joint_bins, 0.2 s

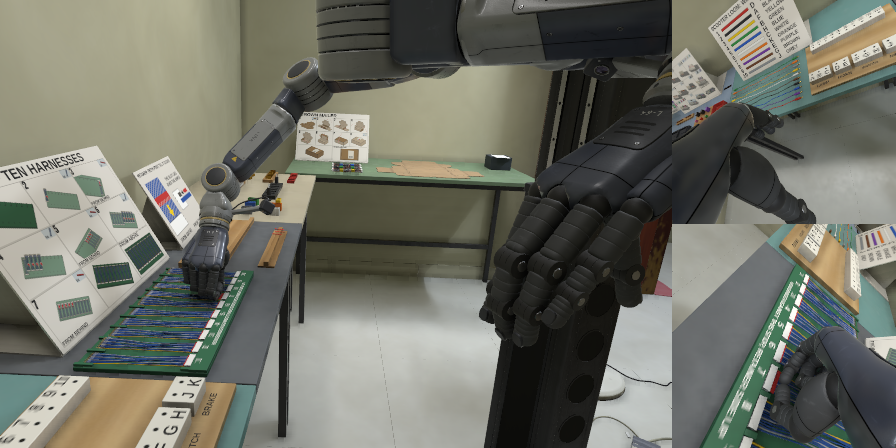R joints 50 73 -130 61 -31 36 85, 493 -250 1, 0 0 -100, 37 93 0, 0, tips 18 36 107, 19 52 108, 7 43 74, -10 40 66, -22 39 59. L joints -5 85 90 131 -55 -113 -118, 302 380 274, 0 0 -100, -100 0 0, 96, tips 15 12 123, 21 -106 124, 4 -106 125, -13 -107 122, -28 -104 102. Torso joints 652. Base. Camera 559 603 411, -33 -90 -28, -94 33 4

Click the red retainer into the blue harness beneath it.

129 128 127 131 127 125 129 0 128 129 128 128 128 128 128 128 128 128 128 128 128 128 128 128 128 128 128 128 128 128 255 128 128 128 128 128 128 128 128 128 128 128 128 128 128 128 128 128 128 128
